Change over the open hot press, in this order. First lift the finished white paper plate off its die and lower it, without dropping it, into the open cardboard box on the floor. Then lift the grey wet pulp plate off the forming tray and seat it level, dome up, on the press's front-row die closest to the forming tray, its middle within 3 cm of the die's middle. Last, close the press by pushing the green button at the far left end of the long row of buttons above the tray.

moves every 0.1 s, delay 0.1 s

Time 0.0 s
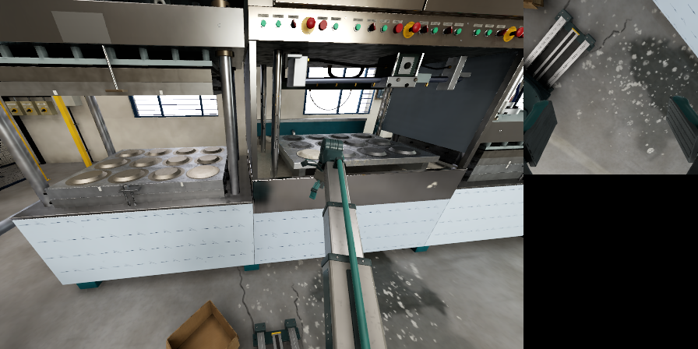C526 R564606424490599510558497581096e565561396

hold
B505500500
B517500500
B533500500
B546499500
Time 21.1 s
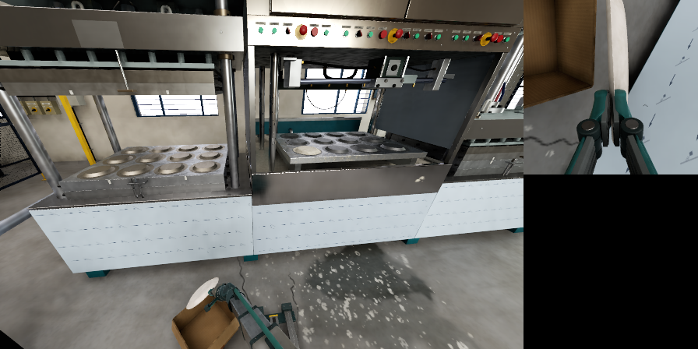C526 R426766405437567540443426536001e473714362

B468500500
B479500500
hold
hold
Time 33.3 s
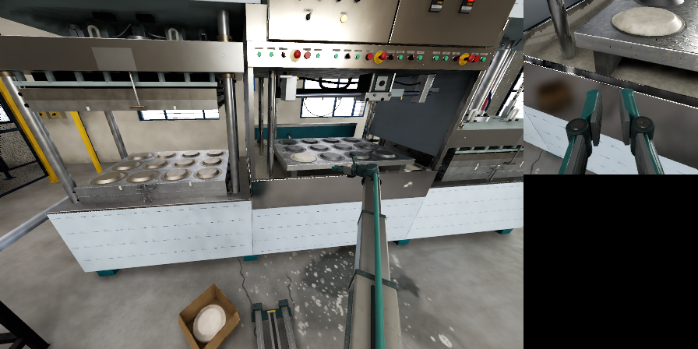C526 R622611509452525584587499549016e637600440

hold
hold
hold
hold
B501500500
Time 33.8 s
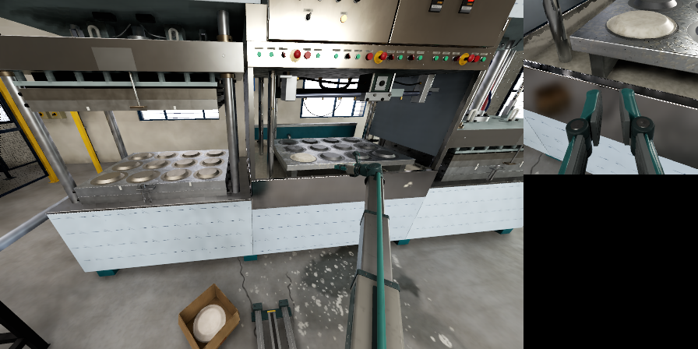C526 R623610509453524585587499549016e639600439

B507500500
B518500500
B531500500
B543500500
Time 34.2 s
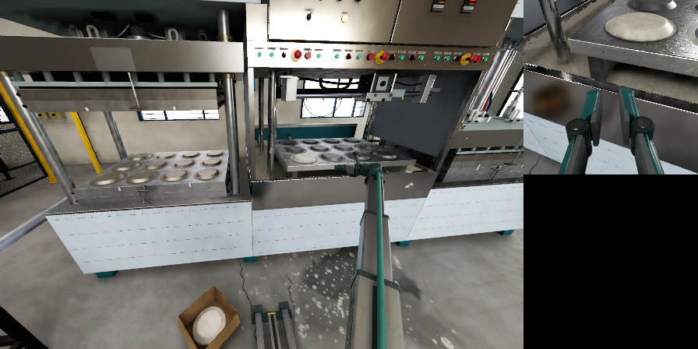C526 R623610509453524585587499549016e639600437

R500501501500500501500 B552500500
B559499499
B563499499
R501501500500500500500 B565500500
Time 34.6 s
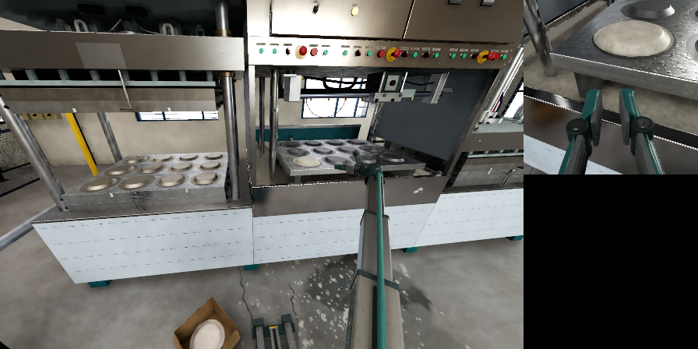C526 R623610509453524585587500549016e638600439

B563500500
R500500500 B558500500
B551500499
B543499500
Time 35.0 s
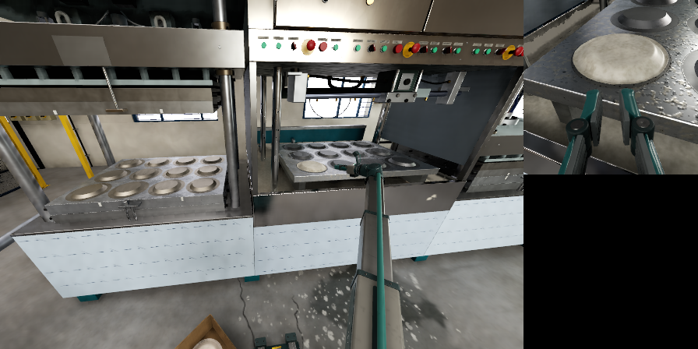C526 R624610509453524585587500549016e639600437

B532499500
B520500500
hold
hold
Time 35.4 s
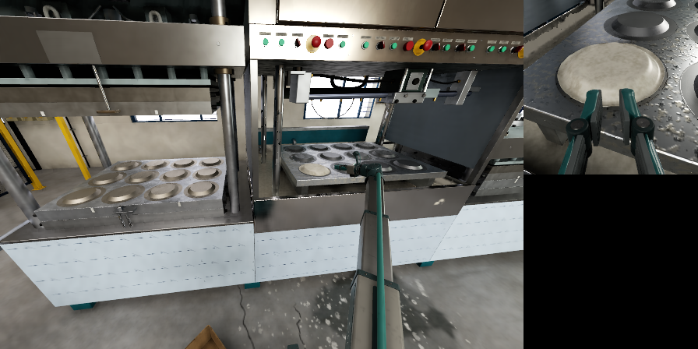C526 R624610509453524585587500549016e639600439

R500501500 B500500500
R495512508
R491526517
R487536523
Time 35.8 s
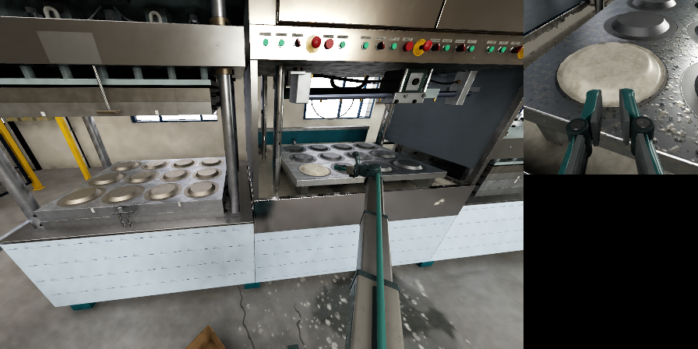C526 R622613511453524585587500549016e638603441

R486540526
R486539525
R489532520
R492524513
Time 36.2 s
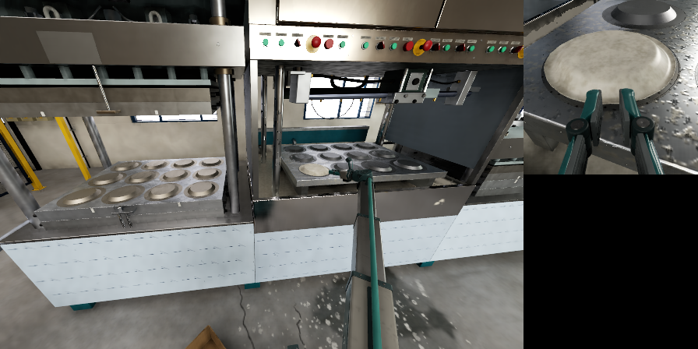C526 R618625519453524585587500549016e634613448

R495519508
R497515505
R498513504
R499510502
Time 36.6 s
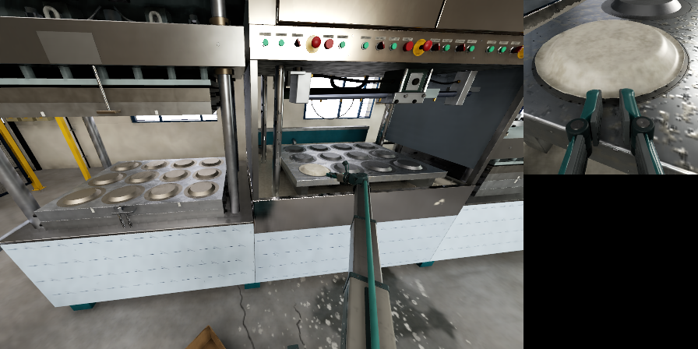C526 R617630521453524585587500549016e633618450

hold
hold
R499502502
R497500505
R495500509
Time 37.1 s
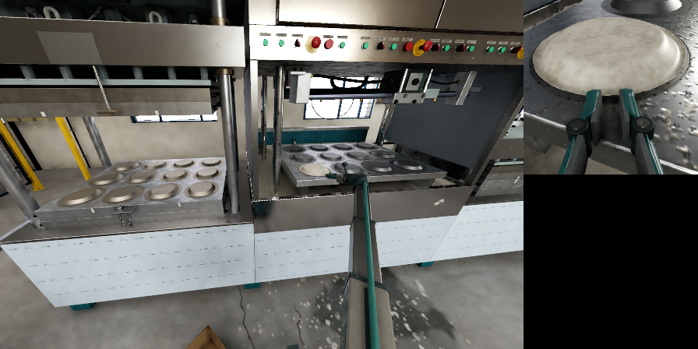C526 R616631522453524585587500549016e633619451

R492500514
R491500515
R491500516
R492500515
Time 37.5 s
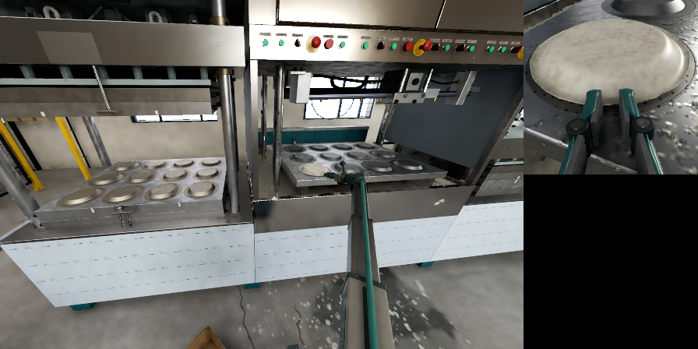C526 R614631526453524585587500549016e631619455

R493500515
R492498514
R492496514
R492492513
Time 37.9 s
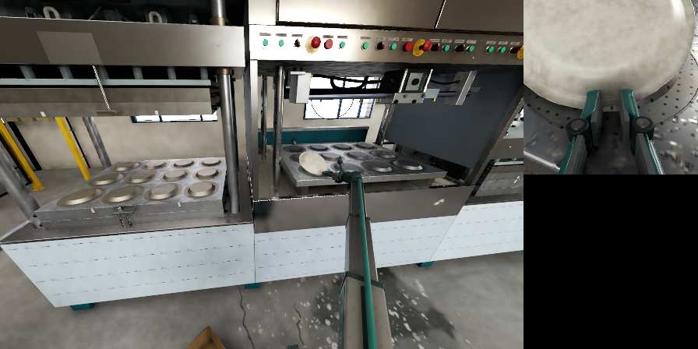C526 R612630530453524585587500549016e629618459

R494491511
R495494509
hold
hold
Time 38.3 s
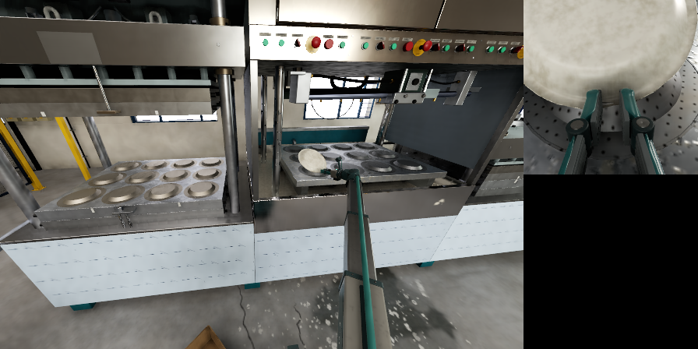C526 R610628533453524585587500549016e627616462

hold
hold
R499498501
R499496501
R500494501
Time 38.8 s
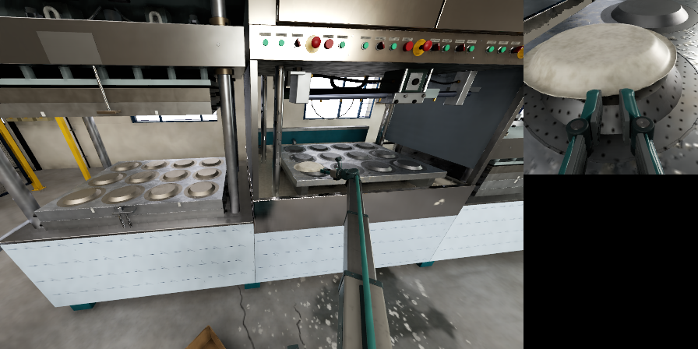C526 R610627533453524585587500549016e627615462

R500493501
R501492500
R501490498
R505489490
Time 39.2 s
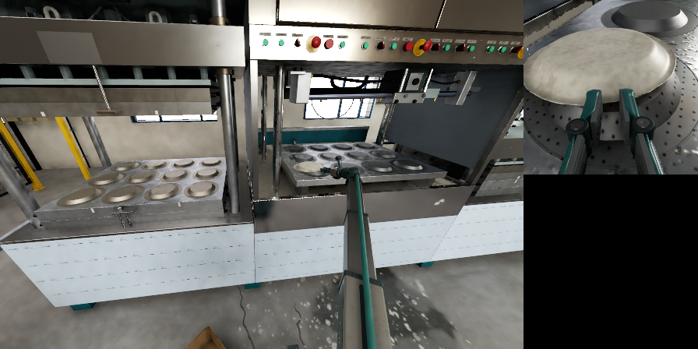C526 R610625533453524585587500549016e627613462

R510490483
R509493483
hold
R502499496
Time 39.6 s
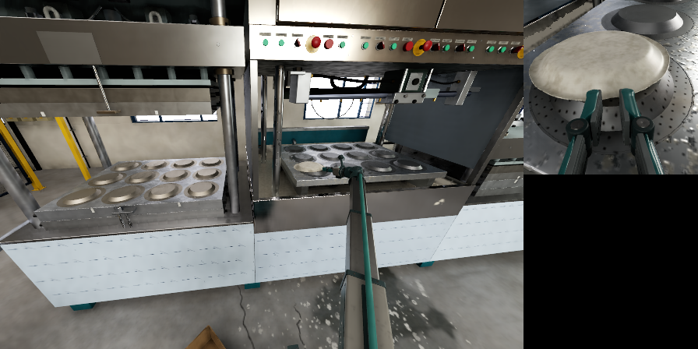C526 R613622528453524585587500549016e629611457

hold
hold
hold
R494499497501501491508
R488499493503502482500
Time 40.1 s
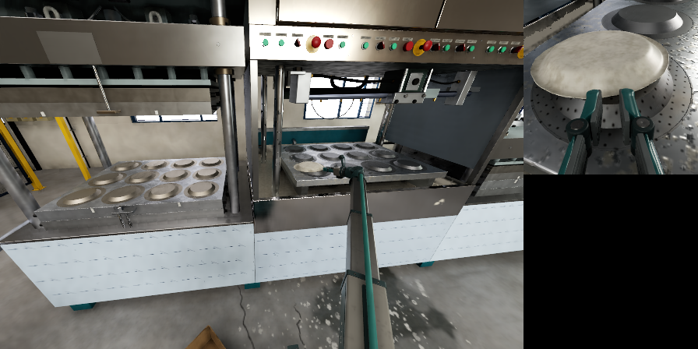C526 R613622528453524585587499549016e629610457

R481498489505503472500
R477497487506503466500
R476497486506504462500
R476496486506504461500
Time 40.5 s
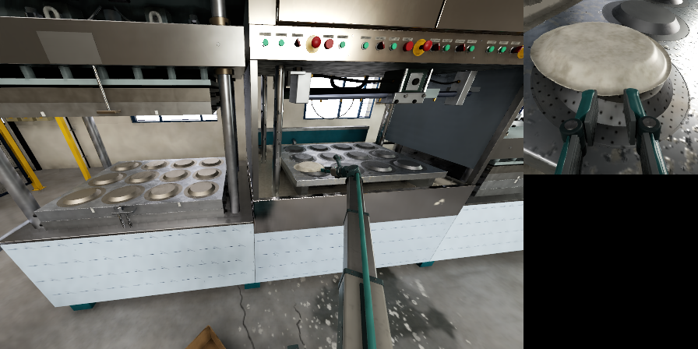C526 R606622524466533588583466545024e617606451

R475498488507504461500
R475500490507505461500
R474503494507505461500
R473505498507505461500
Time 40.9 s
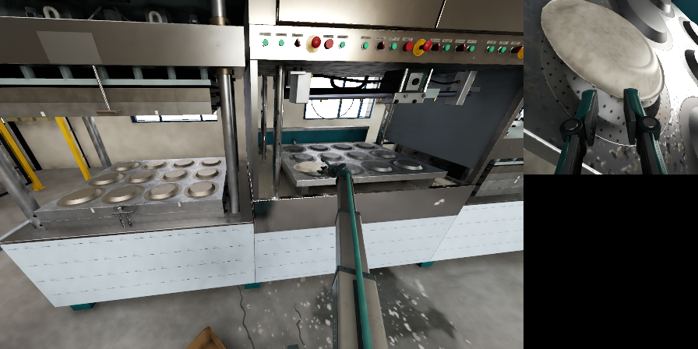C526 R599621521483537591566435538024e599604445

R473507501507504461500
R473508503506504461500
R475508503506504463500
R476507503506504466500
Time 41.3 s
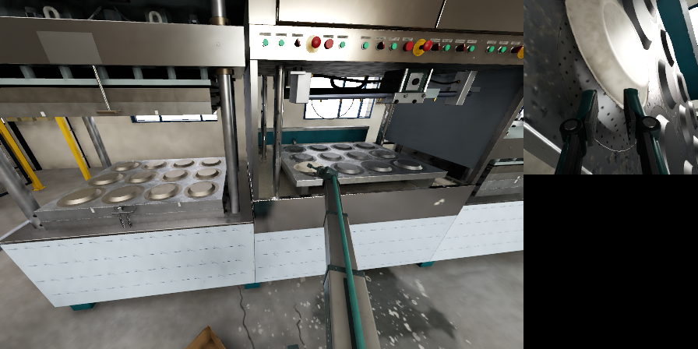C526 R591624521503533594534411530024e582609444

R481507503505503473500
R486506504504502480500
R492507507
R497509509
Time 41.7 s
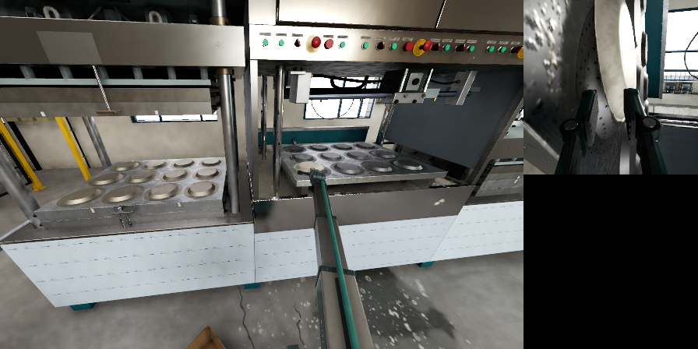C526 R585626523515525596507403524024e572614444

R501507512500501498500
R502504514
R502501515
R502500515
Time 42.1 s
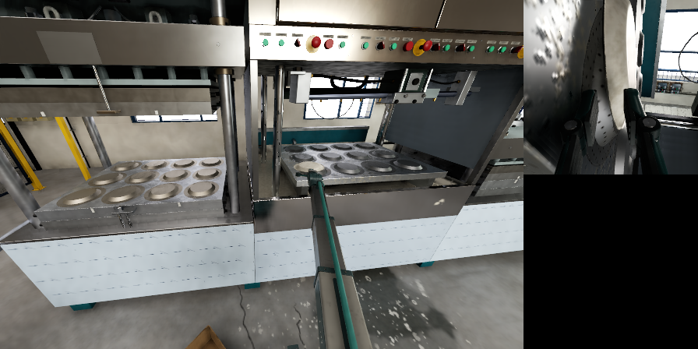C526 R585628527516524596504403524024e572616448

R503497514
R503495513500500500476
R502495509
hold
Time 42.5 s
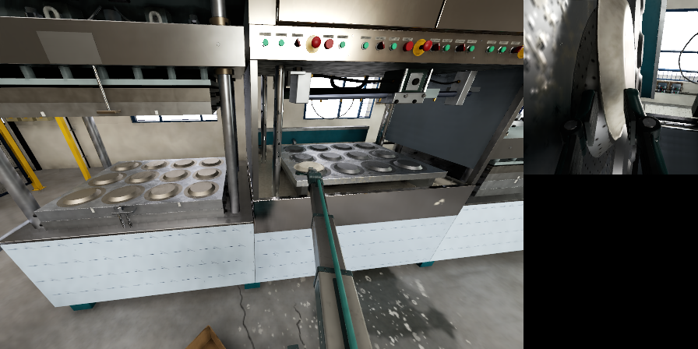C526 R586627531516524596504403524022e573615452

hold
hold
hold
hold
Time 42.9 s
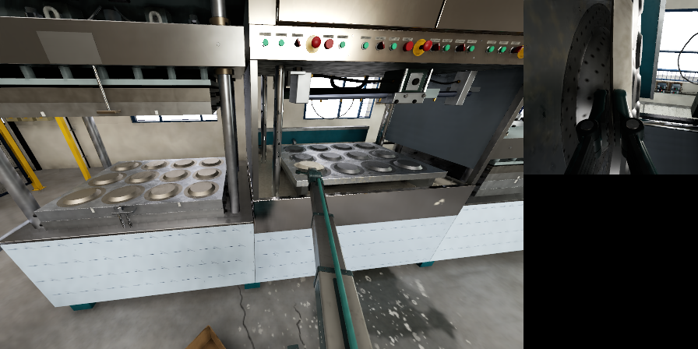C526 R586626532516524596504403524002e573615453

hold
R499486497503500500500
R499473493506500500500
R499464485508499499500
R499465475508498499500
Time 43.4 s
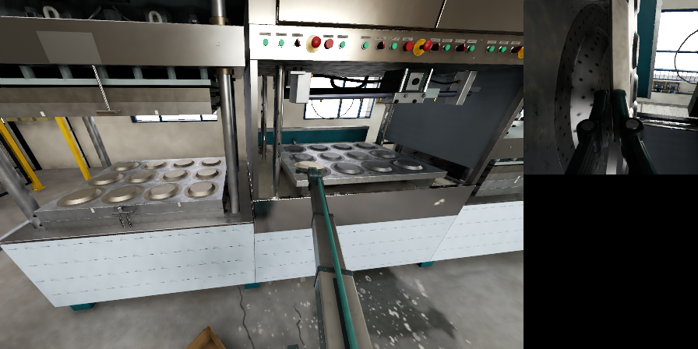C526 R586622530516521596504402520002e572612450

R499475460506496499500
R499485445504494499500
R499494434502493500500
R499499428501493500500
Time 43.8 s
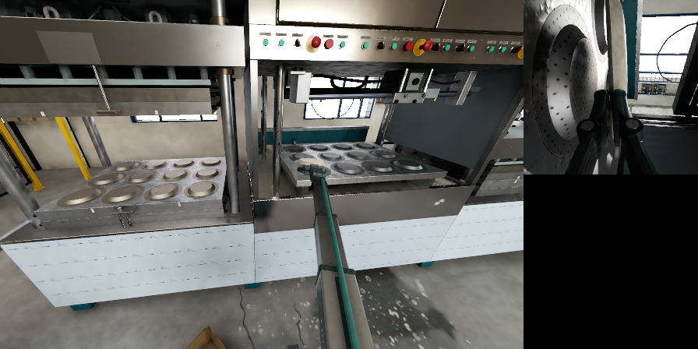C526 R586614517512515598502401515002e575609434

R497500427501492500500
R496500426501491500500
R494501426500490500500
R490500427500489500500
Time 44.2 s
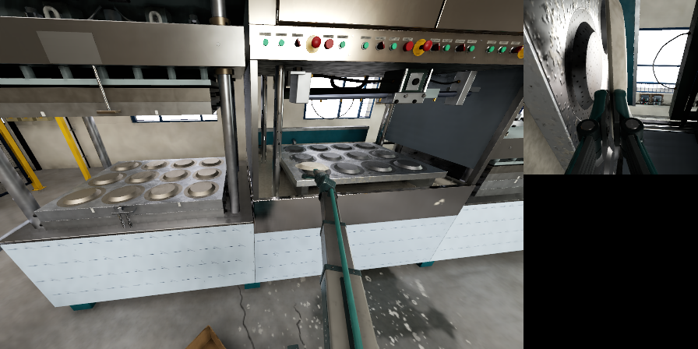C526 R585614494503514599501401514002e578610411

R486500427500488500500
R481500428501486500500
R477500429501484500500
R474500430501483500500
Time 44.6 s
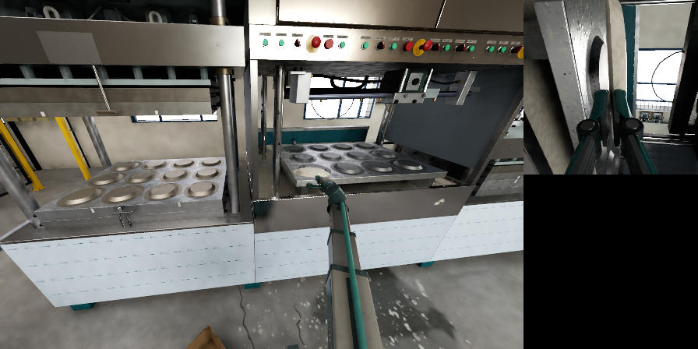C526 R580614471490514598499401514002e579610388

R470500432500481500500
R466500433500480500500
R462500435500479500500
R458500437500479500500
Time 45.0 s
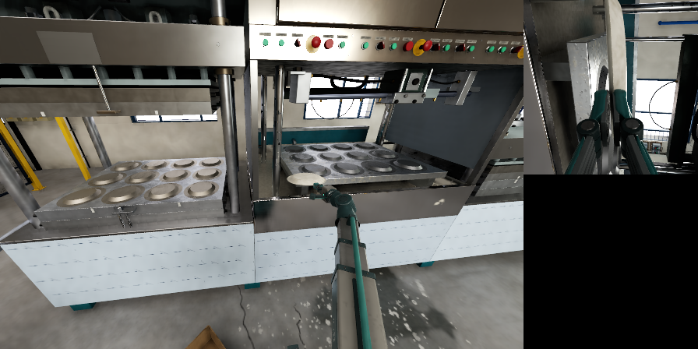C526 R569614446468514594496401513002e580611370

R453501441500480500500
R448502445500481500500
R442504451500482500500
R438504458500483500500
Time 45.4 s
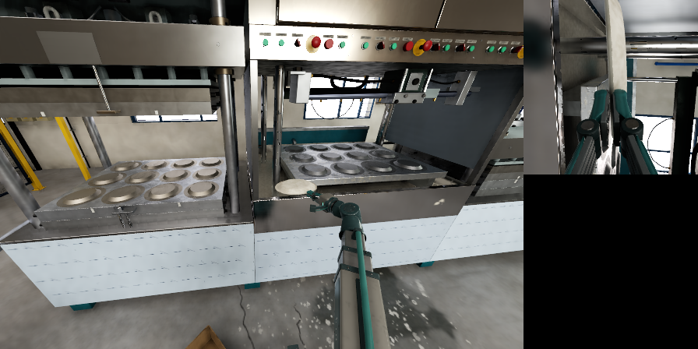C526 R554615428449514585493401512002e575611356

R434505466500485500500
R431506473500487500500
R429507481500490500500
R427507487500492500500
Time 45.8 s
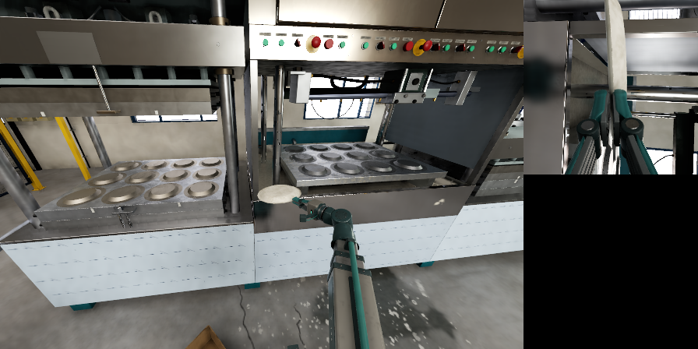C526 R535616419438514577491401511002e562613351

R426507492500493500500
R426507494500493500500
R426507495500494500500
R426507496500494500500
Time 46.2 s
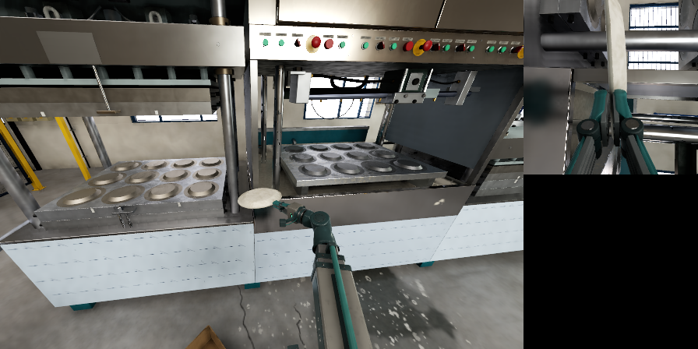C526 R512618416432514572490401510002e546615351

R426507497500494500500
R426507498500494501500
R426508501500495501500
R426508505500495500500
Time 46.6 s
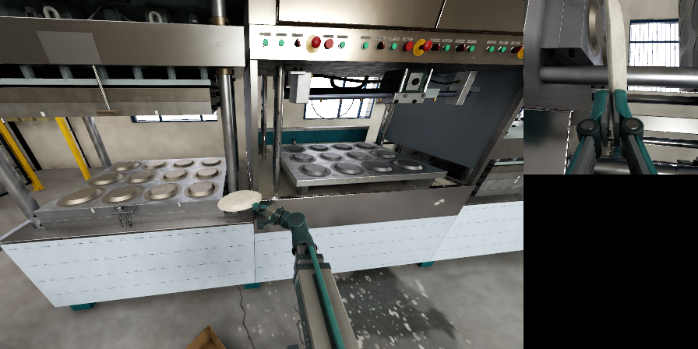C526 R488621415428514568490401509002e529617352

R427509511500496500500
R429509518500497500500
R432510525
R435511533
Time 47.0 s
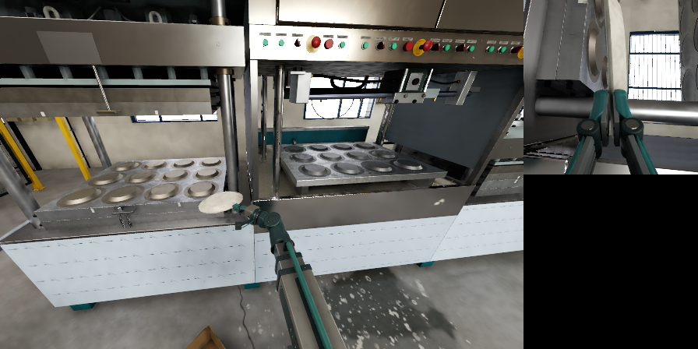C526 R465623419425514565489401509002e511619359

R440511541500500500500
R445511547500501500500
R451511553500503500500
R456511558500504500500
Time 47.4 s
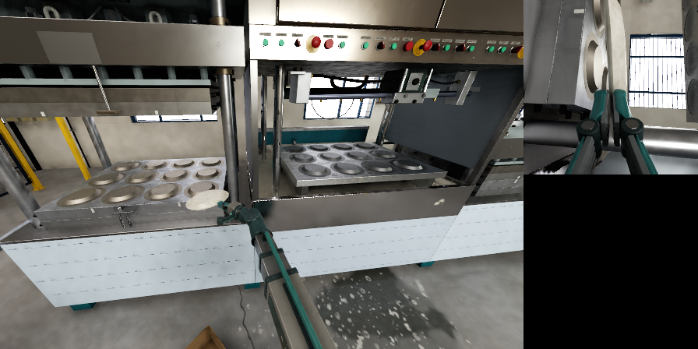C526 R446627432425514565489401509002e495621373

R461511562500505500500
R464511564499505500500
R466511565499505500500
R468511566500505499500
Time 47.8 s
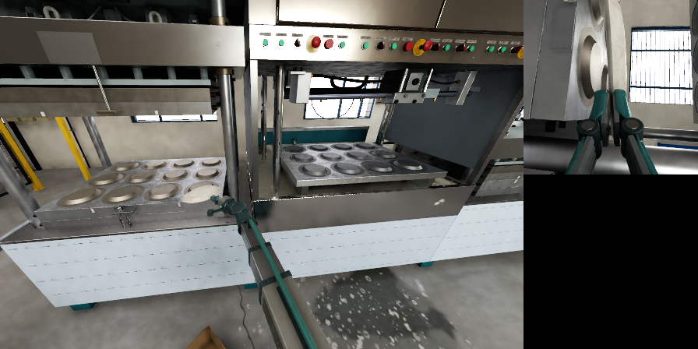C526 R433631451429515569490401510002e482624392

R468511566500505499500
R468511566500506500500
R468511565500506500500
R470510562500506500500
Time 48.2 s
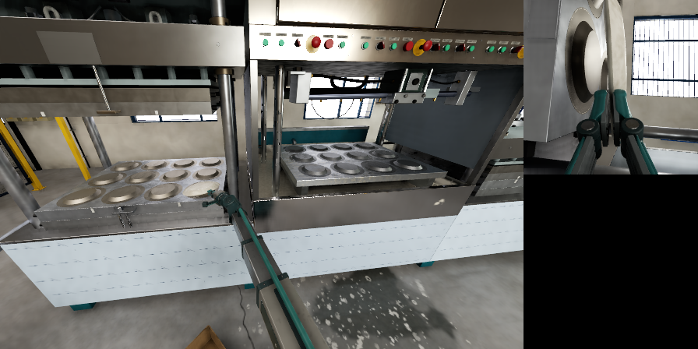C526 R422634472433515573490401511002e469627411

R474509555500505500500
R479507544
R486505529500502500500
hold
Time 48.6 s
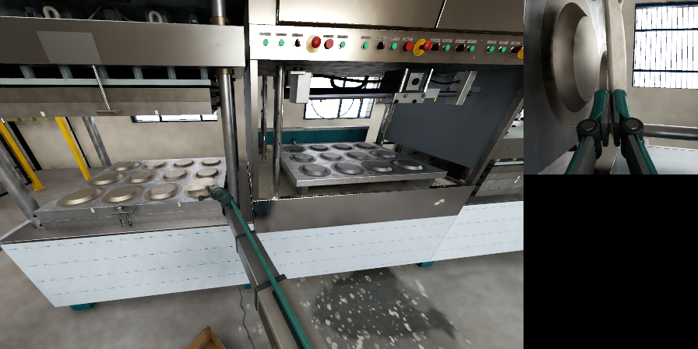C526 R414637489437515576490401512002e460629425

hold
hold
hold
R496508506
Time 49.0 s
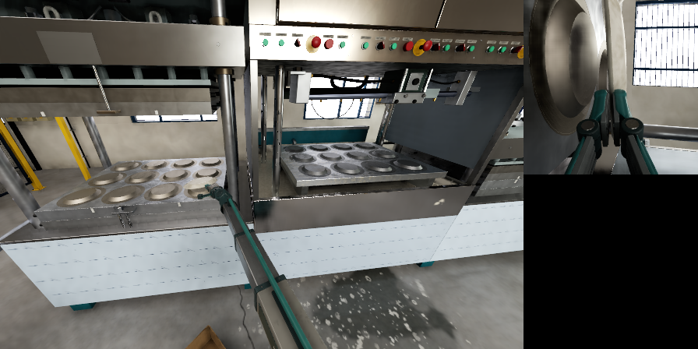C526 R413638492437516576490401512002e459629426

R492517512
R491523513
R493524510500501500514
R497521505499501499510
